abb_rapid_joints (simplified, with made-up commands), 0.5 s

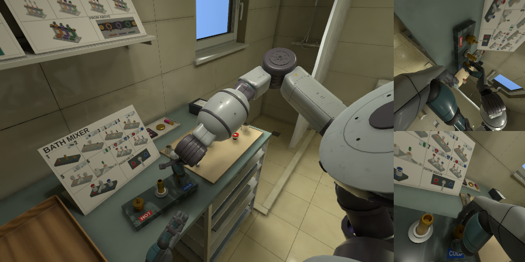R joints 151 23 -119 116 71 -83 122, 700 -9 867, -1 -1 -100, 88 -48 0, 46, tips 21 25 153, 34 91 155, 9 91 155. L joints 26 27 21 137 108 -71 114, 503 179 972, 7 -85 52, -45 44 78, 119, tips 21 14 152, 30 -130 154, 6 -130 154. Torso joints 288. Base. Camera 236 388 1504, 56 -61 -56, -75 -67 -1
T_ROB_R: MoveAbsJ [151.0,22.6,-118.6,116.1,70.9,-82.8,122.5], v10, fine, tool0;
T_ROB_R: g_MoveTo 45.8;
T_ROB_R: Set_thumb [21.1,25.1,152.9];
T_ROB_R: Set_index [33.7,91.5,154.5];
T_ROB_R: Set_middle [9.2,91.3,154.5];
T_ROB_L: MoveAbsJ [26.4,27.3,21.2,136.8,108.1,-71.3,114.2], v10, fine, tool0;
T_ROB_L: g_MoveTo 119.0;
T_ROB_L: Set_thumb [21.4,13.6,151.9];
T_ROB_L: Set_index [29.9,-129.6,153.6];
T_ROB_L: Set_middle [5.8,-130.1,154.5];
Set_torso [287.9];
Set_base [0.0,0.0,0.0];

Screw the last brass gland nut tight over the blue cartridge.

T_ROB_R: MoveAbsJ [152.4,36.3,-121.8,119.9,64.7,-46.1,67.9], v150, fine, tool0;
T_ROB_R: g_MoveTo 43.7;
T_ROB_R: Set_thumb [21.4,26.1,152.8];
T_ROB_R: Set_index [33.7,90.4,154.5];
T_ROB_R: Set_middle [9.2,90.0,154.6];
T_ROB_L: MoveAbsJ [26.5,27.3,21.2,136.7,108.3,-71.3,114.2], v10, fine, tool0;
T_ROB_L: Set_thumb [21.4,13.5,151.9];
Set_base [-0.1,0.0,0.0];
